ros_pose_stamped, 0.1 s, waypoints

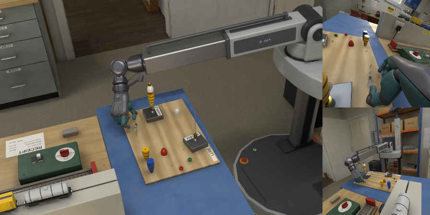R 831 2 24, -25 20 -95, 62 79 0, 22, tips 17 19 106, 16 77 105, 6 36 87, -9 31 78, -18 32 70. Base. Camera 1094 1246 1126, -23 -74 -63, -93 35 -7
pose: {position: {x: 0.8313, y: 0.0023, z: 0.0236}, orientation: {x: -0.322, y: -0.933, z: -0.053, w: 0.152}}
gripper: {position: 0.0223}
thumb: {thumb_x: 0.0167, thumb_y: 0.0193, thumb_z: 0.1059}
index: {index_x: 0.0164, index_y: 0.0769, index_z: 0.1053}
middle: {middle_x: 0.0061, middle_y: 0.0363, middle_z: 0.0866}
ring: {ring_x: -0.0087, ring_y: 0.0314, ring_z: 0.0782}
little: {little_x: -0.0182, little_y: 0.0320, little_z: 0.0700}
base: {forward: 0.0000, left: 0.0000, turn_left: 0.000}

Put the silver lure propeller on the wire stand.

pose: {position: {x: 0.8191, y: 0.0066, z: 0.0061}, orientation: {x: -0.321, y: -0.928, z: -0.061, w: 0.180}}
gripper: {position: 0.0217}
index: {index_x: 0.0166, index_y: 0.0764, index_z: 0.1052}
middle: {middle_x: 0.0059, middle_y: 0.0360, middle_z: 0.0859}
ring: {ring_x: -0.0087, ring_y: 0.0313, ring_z: 0.0776}
little: {little_x: -0.0180, little_y: 0.0319, little_z: 0.0702}
base: {forward: -0.0004, left: 0.0001, turn_left: 0.000}
